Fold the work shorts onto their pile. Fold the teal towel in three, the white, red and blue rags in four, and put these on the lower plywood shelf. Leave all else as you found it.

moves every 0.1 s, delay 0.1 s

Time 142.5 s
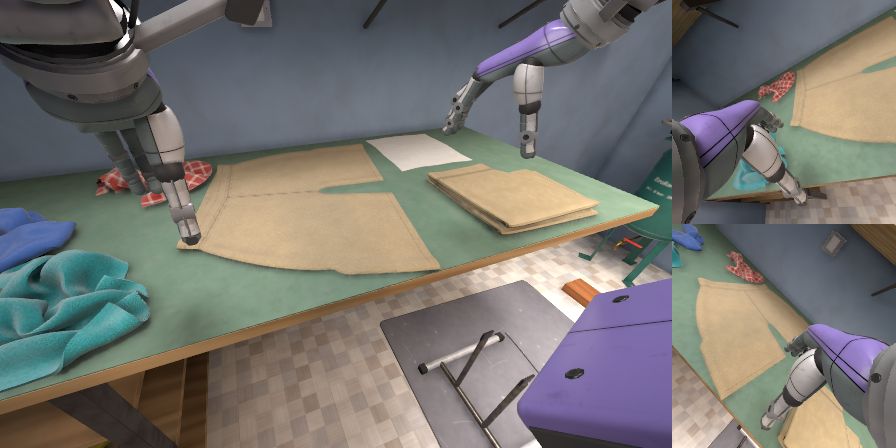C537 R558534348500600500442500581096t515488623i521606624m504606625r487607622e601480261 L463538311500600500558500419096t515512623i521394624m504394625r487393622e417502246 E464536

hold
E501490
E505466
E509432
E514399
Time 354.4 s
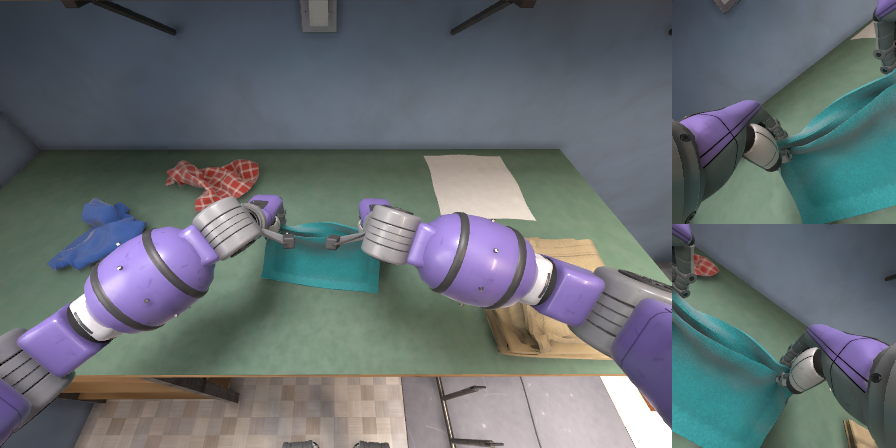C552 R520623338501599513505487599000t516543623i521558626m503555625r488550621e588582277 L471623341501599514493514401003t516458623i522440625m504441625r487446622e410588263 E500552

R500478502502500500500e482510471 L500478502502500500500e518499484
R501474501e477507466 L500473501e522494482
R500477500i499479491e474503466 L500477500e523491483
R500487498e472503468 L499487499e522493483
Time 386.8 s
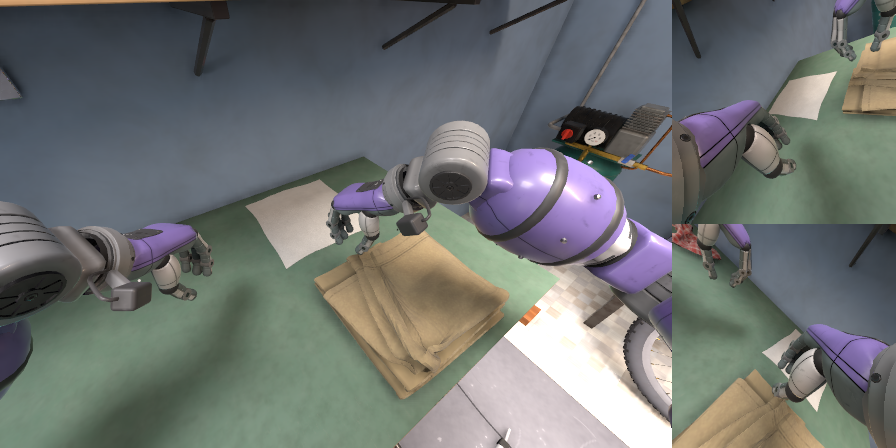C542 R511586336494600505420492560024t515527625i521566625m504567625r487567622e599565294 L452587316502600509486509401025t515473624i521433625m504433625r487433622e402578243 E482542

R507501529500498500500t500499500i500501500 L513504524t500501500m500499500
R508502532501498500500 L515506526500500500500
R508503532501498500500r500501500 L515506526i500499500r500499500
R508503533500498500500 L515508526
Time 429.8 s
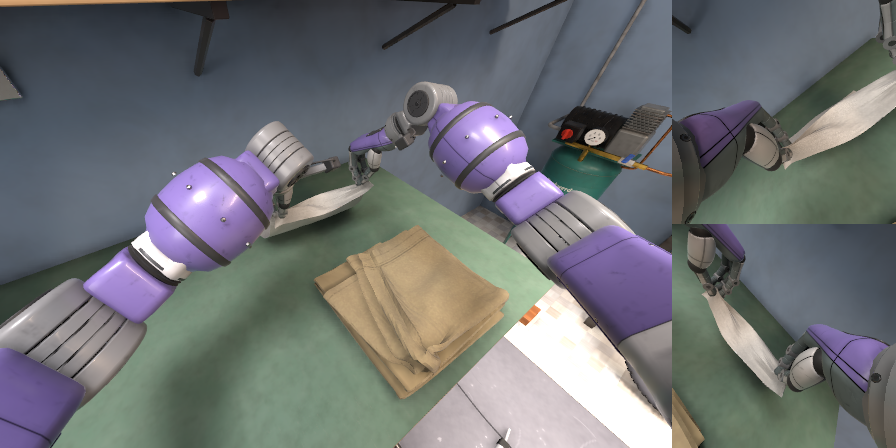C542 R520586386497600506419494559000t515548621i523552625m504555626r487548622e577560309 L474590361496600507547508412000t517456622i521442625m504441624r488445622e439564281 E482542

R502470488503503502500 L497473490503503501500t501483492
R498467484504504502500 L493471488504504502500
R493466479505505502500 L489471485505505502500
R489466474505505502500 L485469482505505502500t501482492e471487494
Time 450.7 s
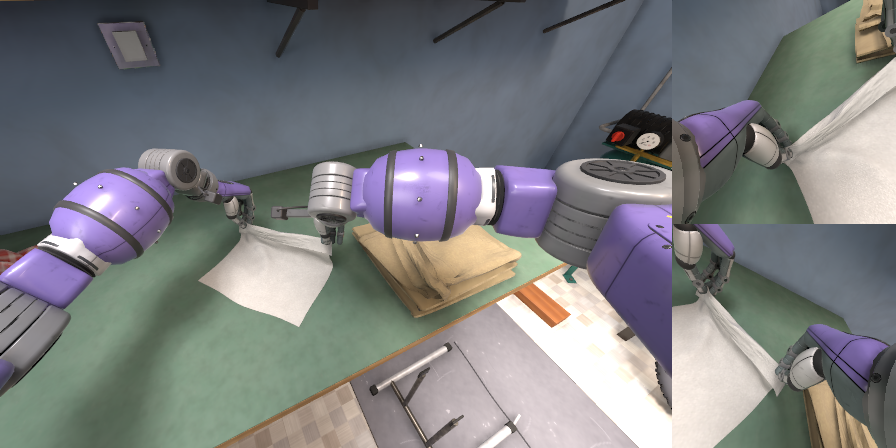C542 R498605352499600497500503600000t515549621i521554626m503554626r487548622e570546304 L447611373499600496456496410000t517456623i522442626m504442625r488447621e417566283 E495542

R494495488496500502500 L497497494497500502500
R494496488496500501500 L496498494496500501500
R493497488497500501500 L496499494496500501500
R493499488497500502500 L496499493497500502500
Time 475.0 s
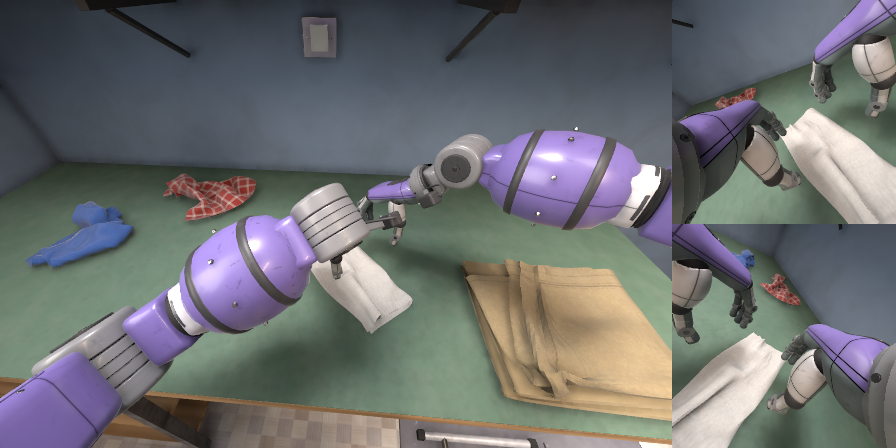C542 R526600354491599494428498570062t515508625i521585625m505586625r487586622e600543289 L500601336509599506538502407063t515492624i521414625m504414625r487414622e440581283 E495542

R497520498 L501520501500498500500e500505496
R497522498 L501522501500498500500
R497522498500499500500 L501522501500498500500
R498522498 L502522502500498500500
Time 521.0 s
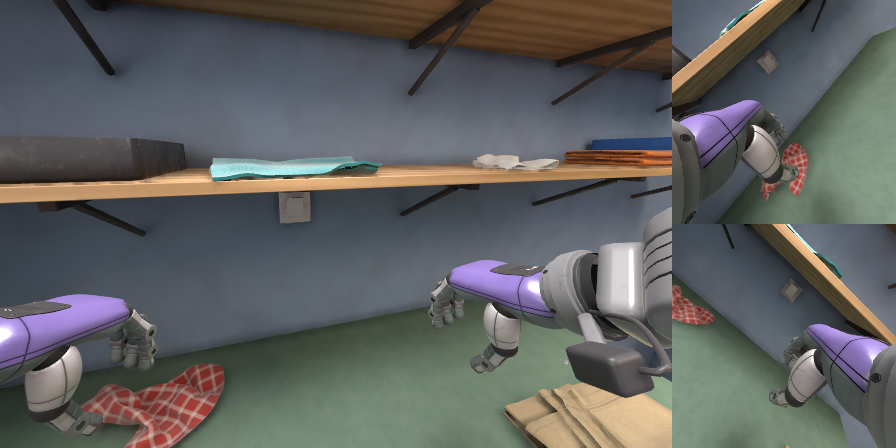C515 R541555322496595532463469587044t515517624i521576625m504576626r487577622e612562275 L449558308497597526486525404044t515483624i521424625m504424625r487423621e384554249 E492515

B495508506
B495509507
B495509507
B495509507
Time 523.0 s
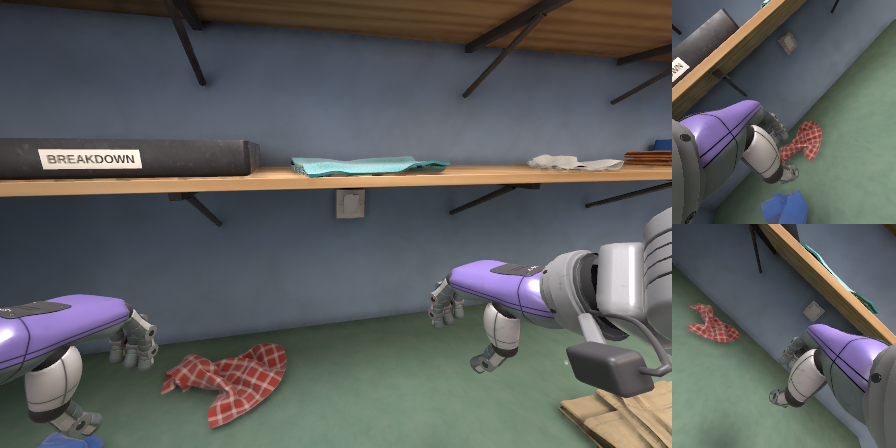C515 R541555322496595532463469587044t515517624i521576625m504576626r487577622e613562275 L449558308497597525486525404044t515483624i521424625m504424625r487423621e385554250 E492515

B499503502
hold
hold
hold
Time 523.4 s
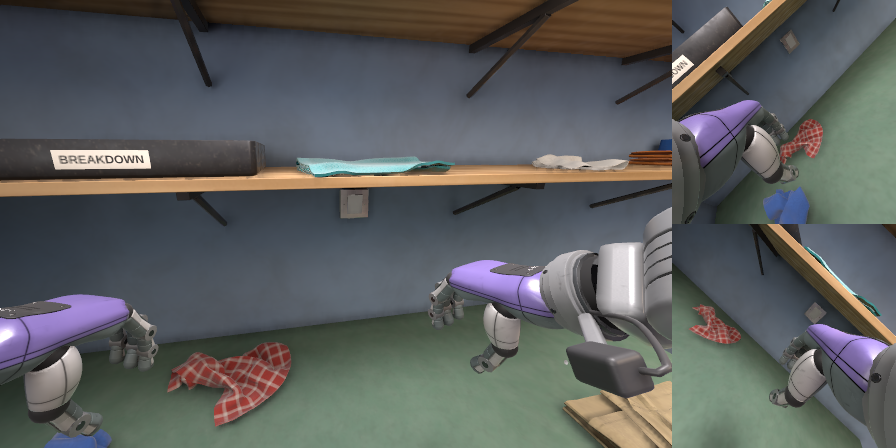C515 R541555322496595532463469587044t515517624i521576625m504576626r487577622e613562275 L449558308497597525486525404044t515483624i521424625m504424625r487423621e385554250 E492515

hold
hold
hold
hold
hold
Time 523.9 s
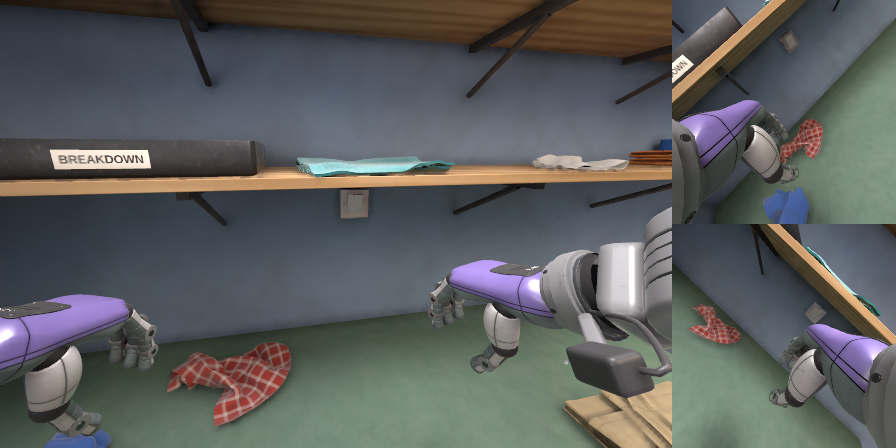C515 R541555322496595532463469587044t515517624i521576625m504576626r487577622e613562275 L449558308497597525486525404044t515483624i521424625m504424625r487423621e385554250 E492515

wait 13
E505507
E518530
E536561
E551587
E556594
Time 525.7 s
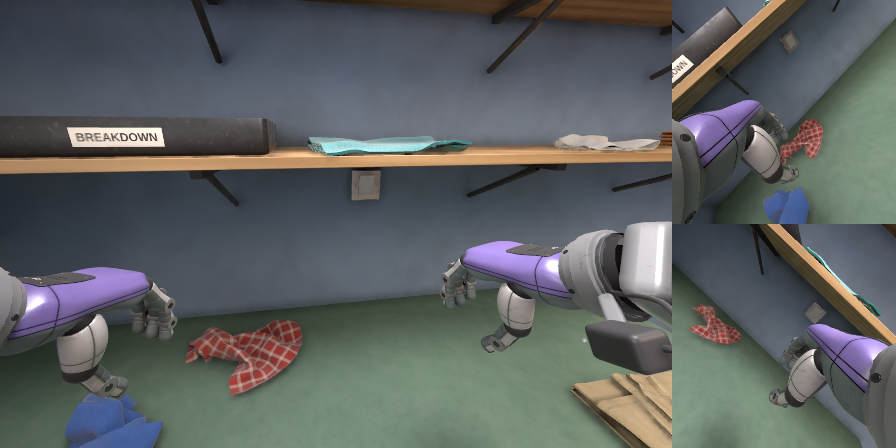C521 R547553319498595532468469589044t515517624i521576625m504576626r487577622e615560268 L453556311498597526480525405044t515483624i521424625m504424625r487423621e386552257 E495521

E546577
hold
hold
hold
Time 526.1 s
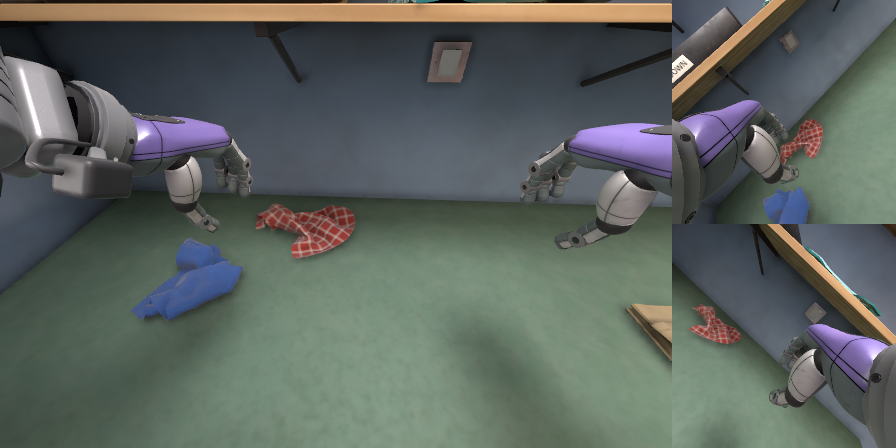C541 R564547310505595532487469594044t515517624i521576625m504576626r487577622e620553245 L471549321504597525461525411044t515483624i521424625m504424625r487423621e394545282 E507541

hold
hold
hold
hold
L501505510500501500500t500503500i500497500m500498500r500497500
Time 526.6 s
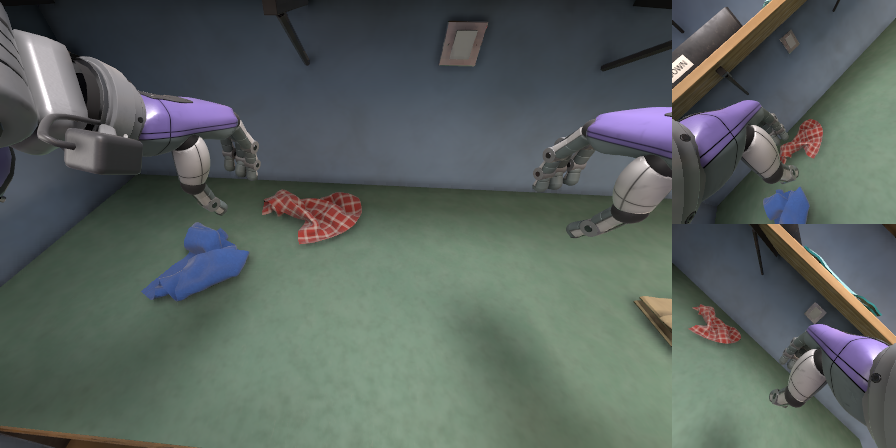C542 R565546309505595532488469594044t515517624i521576625m504576626r487577622e621553244 L472549321504597525461525411044t515483624i521424625m504424625r487423621e394545283 E508542

L501510519501502499500t500502500i500498500r500498500
L502513523501502498500
L502513523501502498500
L503514524501502499500
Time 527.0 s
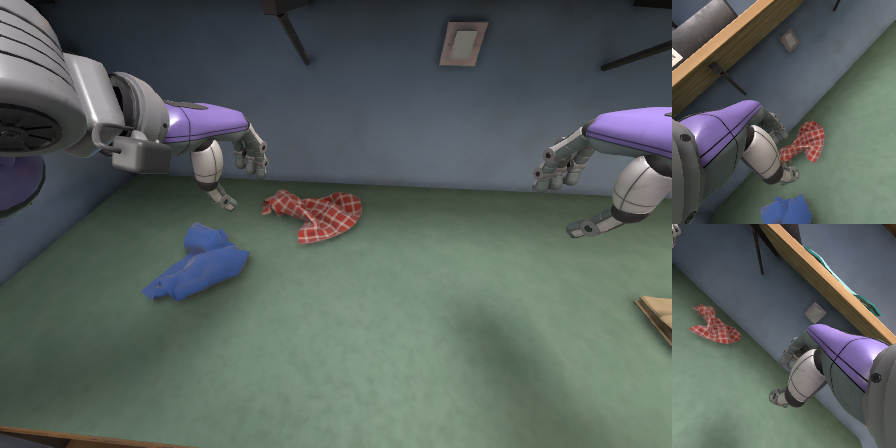C542 R565546309505595532488469594044t515517624i521576625m504576626r487577622e621553244 L473554330507596526459526413048t515485624i521422625m504422625r487421621e394549281 E508542

L502515525502502499500t500499500i500501500r500501500
L502517525502503498500m500501500
L503518526502503498500r500502500
L503520527501503498500t500495500i500503500m500502500
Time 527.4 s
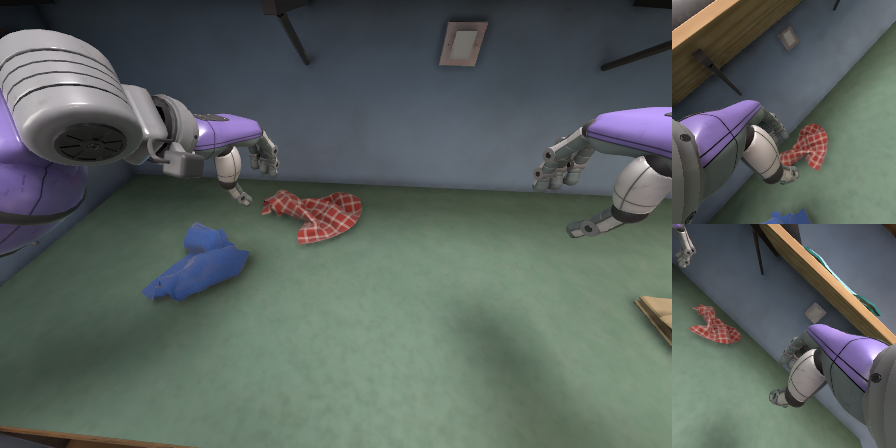C542 R565546309505595532488469594044t515517624i521576625m504576626r487577622e621553245 L474561342510596528456529415046t515484624i521423625m504422625r487422621e396554281 E508542

L503521527502503498500t500498500i500502500m500502500
L503525527502503498500t500494500i500503500r500501500
L503526527502503498500t500501500i500501500r500502500
L504527526502503498500t500501500m500501500
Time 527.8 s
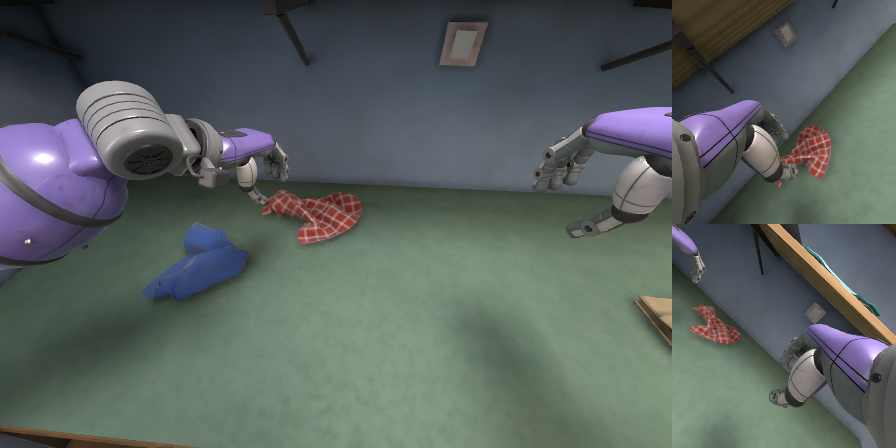C542 R565546309505595532488469594044t515517624i521576625m504576626r487577622e621553244 L476571353514595529453532418040t515479624i521426625m504424625r487424621e398559282 E508542

L503528526502503498500t500501500
L504529524502503497500m500502500
L503529523502503497500t500499500i500501500r500501500e507510502
L503529521502503498500t500495500i500503500
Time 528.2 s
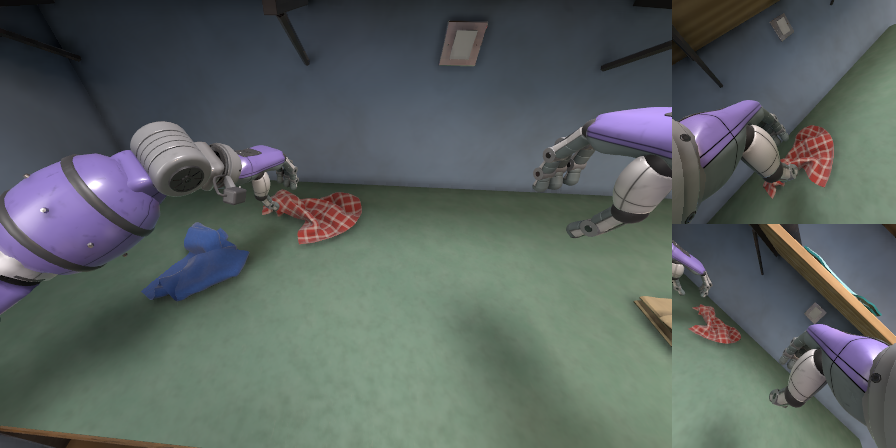C542 R565546309505595532488469594044t515517624i521576625m504576626r487577622e621553244 L478581362518594530450535420040t515481624i521426625m504425625r487425621e401564282 E508542

L504529520502503498500t500499500i500501500r500501500
L506529517502502498500
L506529515503501498500
L508530514504500498500
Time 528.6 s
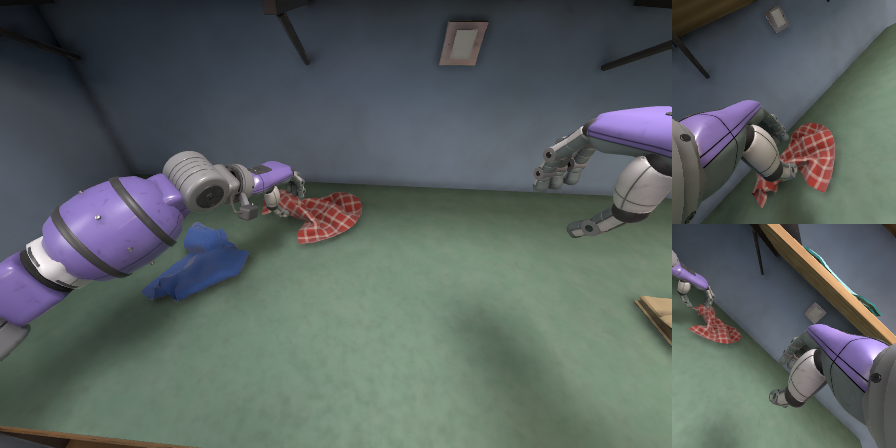C542 R565546309505595532488469594044t515517624i521576625m504576626r487577622e621553245 L480594371522592532448538423038t515479624i521427625m504426625r487426621e405568283 E508542

L509529512504500498500
L508527509503500498500
L506526508
L505525506502499499500
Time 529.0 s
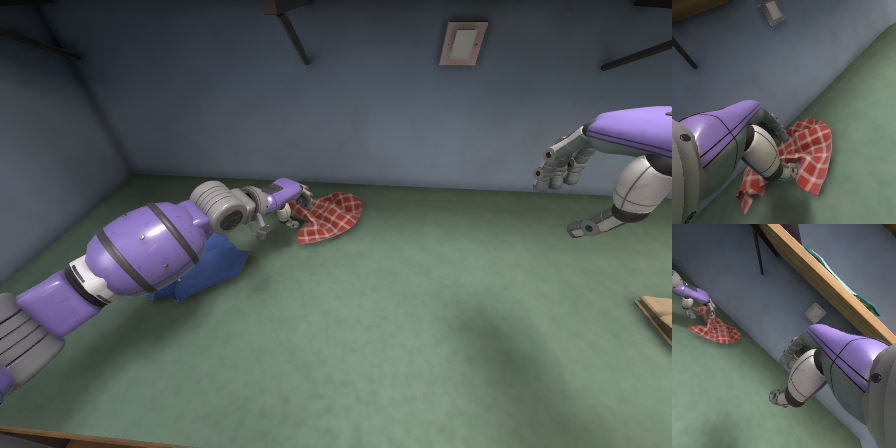C542 R565546309505595532488469594044t515517624i521576625m504576626r487577622e621553245 L483606375525590536449543425038t515480624i521427625m504426625r487426621e410575283 E508542

L504524505
L502524503501500499500
L501521502
L500513501
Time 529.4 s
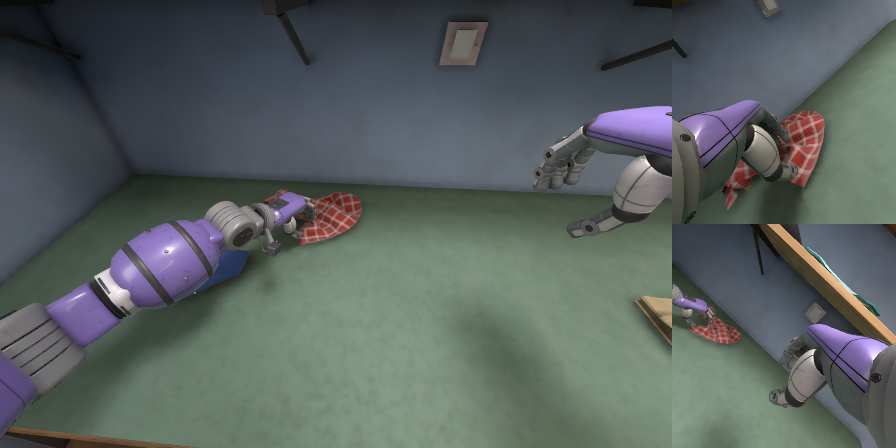C542 R565546309505595532488469594044t515517624i521576625m504576626r487577622e621553245 L485617377526589537450545426038t515480624i521427625m504426625r487426621e415580283 E508542

hold
L500500500
hold
L500501500
L501502500
L501504500
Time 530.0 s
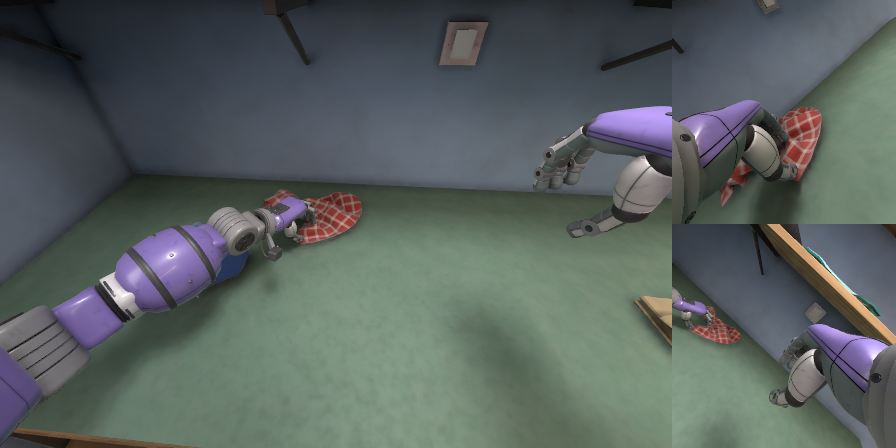C542 R565546309505595532488469594044t515517624i521576625m504576626r487577622e621553245 L485619378526589537450545426038t515480624i521427625m504426625r487426621e416581283 E508542

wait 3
L500501500
hold
L500501500
L500501500
L500502500
hold
hold
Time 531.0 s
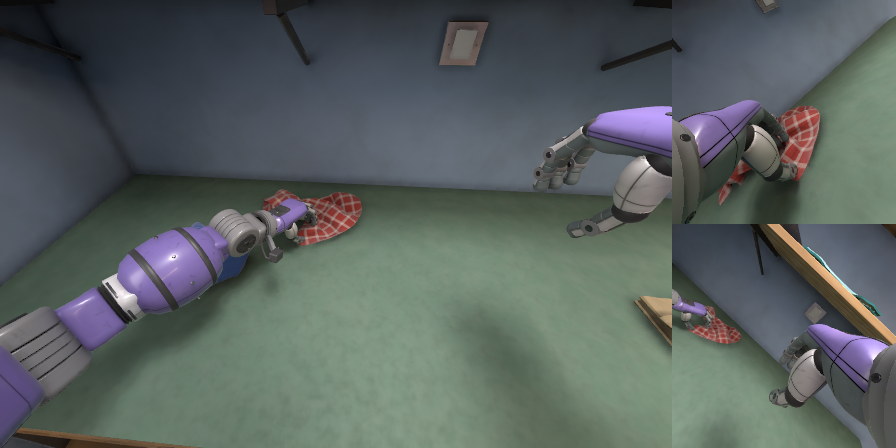C542 R565546309505595532488469594044t515517624i521576625m504576626r487577622e621553245 L485620378526589537450545426038t515479624i521427625m504426625r487426621e416581283 E508542

hold
Lt501502500
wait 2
L500501499t501502501
L499502495
L498502492
L497501490
L497501490501500501500t500505501
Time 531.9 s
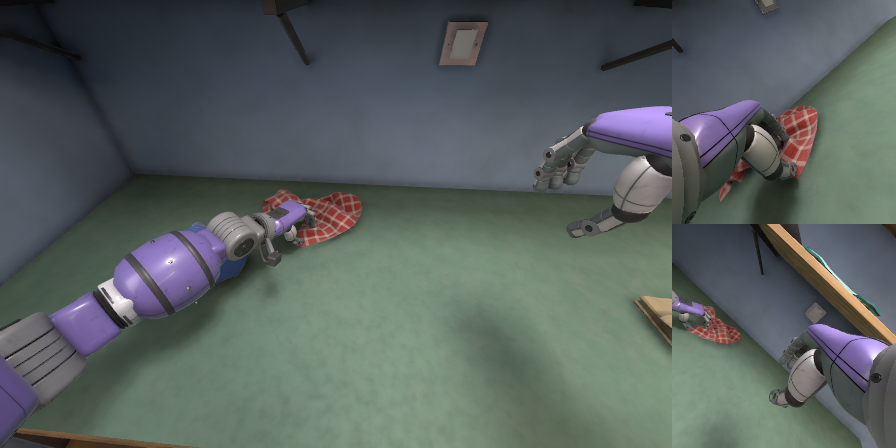C542 R565546309505595532488469594044t515517624i521576625m504576626r487577622e621553245 L484620375526589537450545426036t515477624i521427625m504426625r487426621e414582280 E508542

L497501489
L497502488500500500500t500506501
L496502487t500506500
L496502486
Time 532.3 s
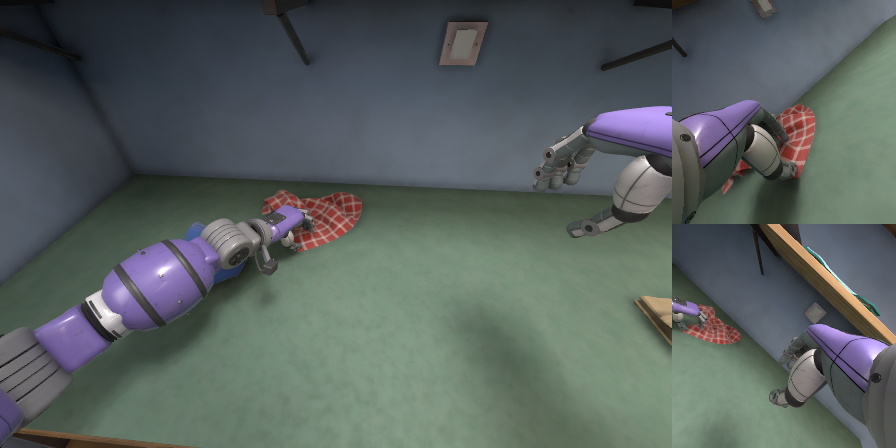C542 R565546309505595532488469594044t515517624i521576625m504576626r487577622e621553245 L483620370525589538450546426036t515478625i521427625m504426625r487426621e411583276 E508542

L496502486t500507500
L496502487
L497502487
L497502488t501507501
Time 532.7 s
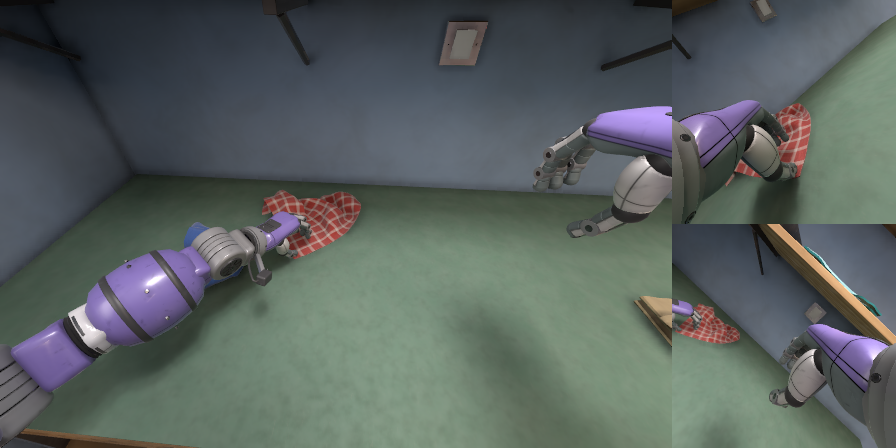C542 R565546309505595532488469594044t515517624i521576625m504576626r487577622e621553245 L482620365525589538450546426037t515478624i521427625m504426625r487426621e409584273 E508542

L497502489t501507501
L497502490
L497503491t501507501
L498503493
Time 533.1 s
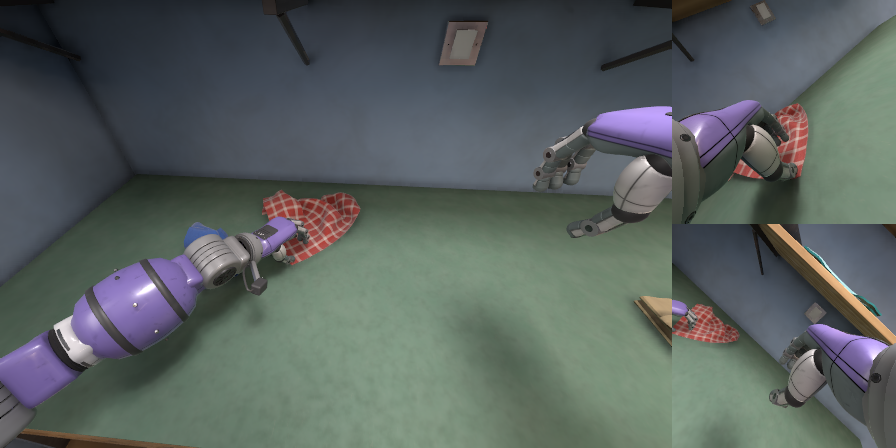C542 R565546309505595532488469594044t515517624i521576625m504576626r487577622e621553245 L481620361525589538450546426038t515479624i521427625m504426625r487426621e407585270 E508542

Lt501508501
hold
Lt501509501
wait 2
L500503500498498502500
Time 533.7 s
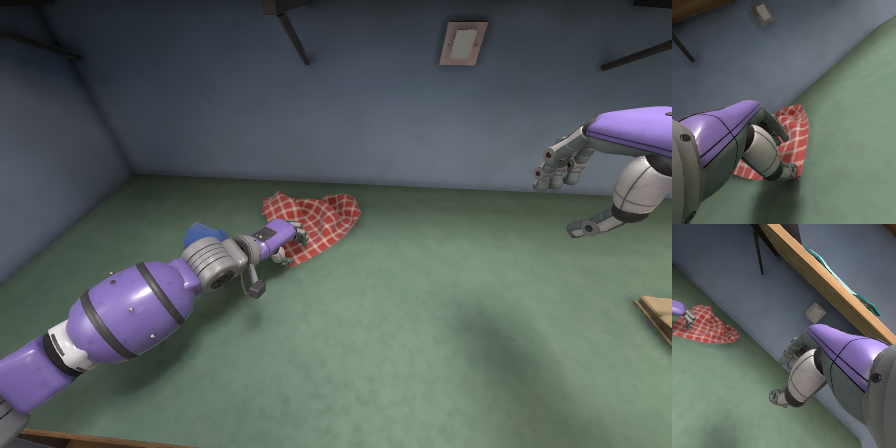C542 R565546309505595532488469594044t515517624i521576625m504576626r487577622e621553245 L480620360525589538450546426037t515479624i521427625m504426625r487426621e406585268 E508542

L500503501495496503500t501510501
L500503502494496503500
L500503502493496503500t501511500i500499500
L500504502492495504500
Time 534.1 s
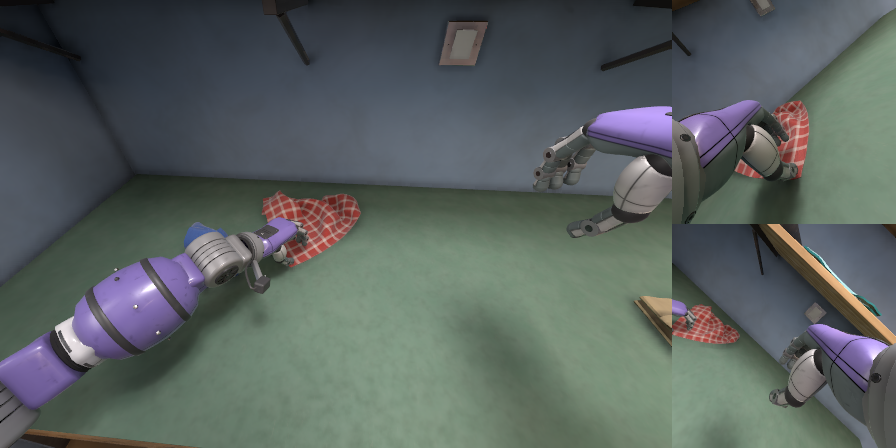C542 R565546309505595532488469594044t515517624i521576625m504576626r487577622e620553245 L480620360520592534452539422038t515480625i521427625m504426625r487426621e408585271 E508542

L500504502492494504500t501510500r500499500
L500504502492494505500
L500504502491494505500
L500504502490493504500
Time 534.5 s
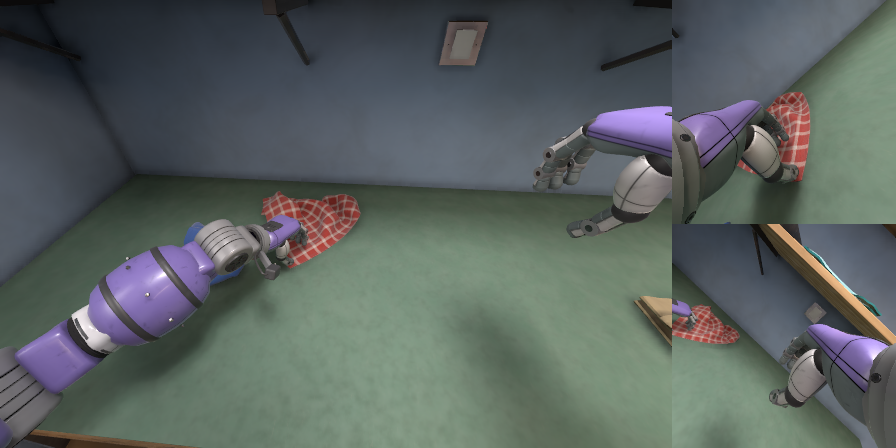C542 R565546309505595532488469594044t515517624i521576625m504576626r487577622e621553245 L480621361512596524457527414041t516482624i521426625m504426625r487425621e412585275 E508542

L500504502491493504500t500507501
L500504502491494504500
L500504502491494503500t499505501
L499504502492494503500t499504500
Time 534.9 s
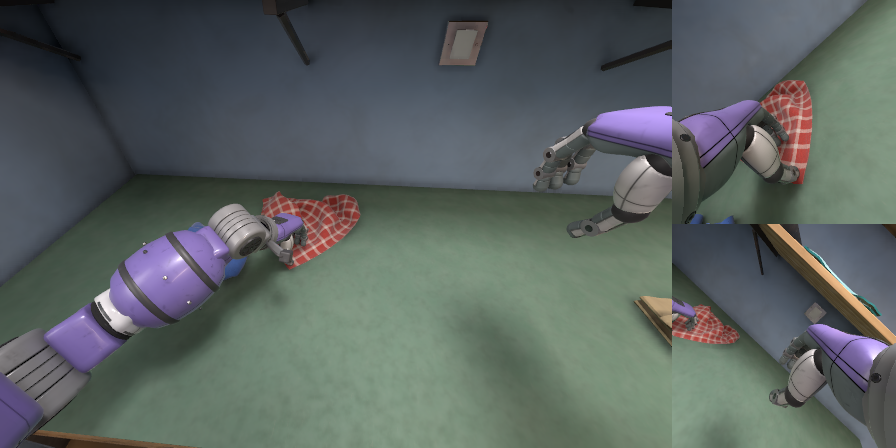C542 R565546309505595532488469594044t515517624i521576625m504576626r487577622e621553245 L480621361505599513463514408043t516484625i521426625m504426625r487425621e416585279 E508542

L499504501493494503500t500503500
L499504501494495502500t500502500
L499503501495496502500t500501500
hold
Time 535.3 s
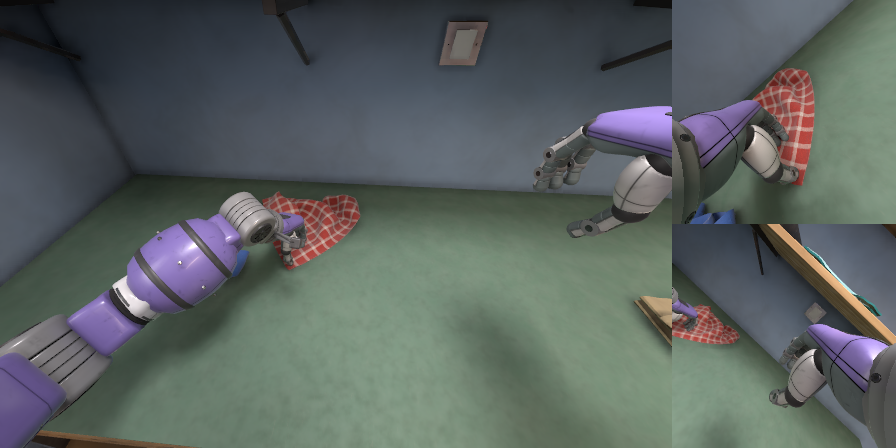C542 R565546309505595532488469594044t515517624i521576625m504576626r487577622e621553245 L479622362501600502471502404043t515484625i521426625m504426625r487425621e421584283 E508542

Lt500501500
L500502499499500500500t500499500
hold
L500502500500500500500t500499500
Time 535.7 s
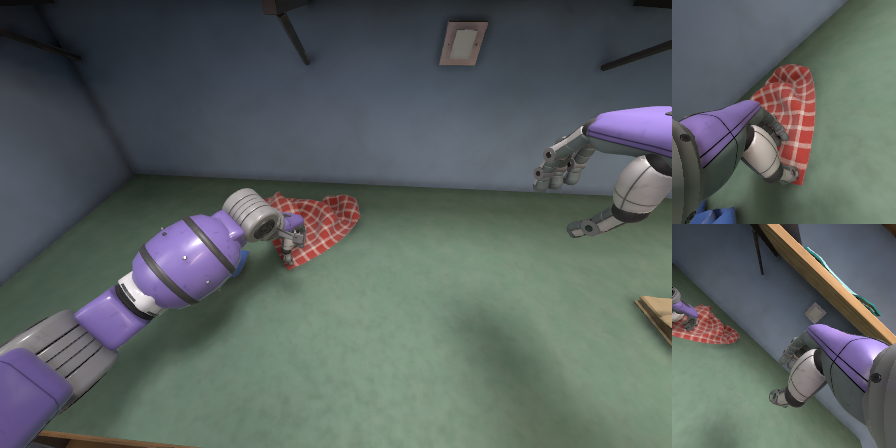C542 R565546309505595532488469594044t515517624i521576625m504576626r487577622e621553245 L479622362500600500473500404043t515483625i521425625m504426625r487425621e421584284 E508542

Lt500499500m500499500
Lt500498500
L500503500
L500504500t500497500
hold
Li500501500
Lt501496500
hold
Lt501495500
Lt501495499
Lt501494499
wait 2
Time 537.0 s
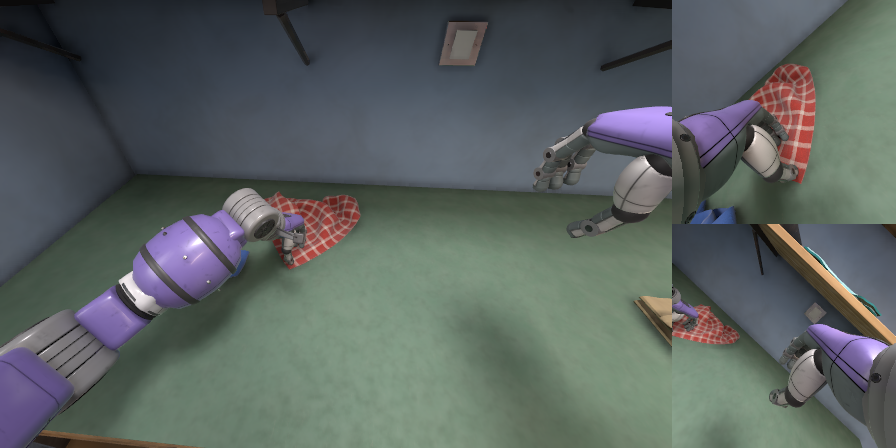C542 R565546309505595532488469594044t515517624i521576625m504576626r487577622e621553245 L479622362500600500473500404040t515480624i521426625m504425625r487425621e422584284 E508542

hold
Lt500498500
Lt500499500m501500500
Lt500497500i500502500m500501500r500505500
Lt500491498i500506499m500503499r500506500
Lt501484497i500510498m500505499
Lt501483496i500511498m500505499r500503500
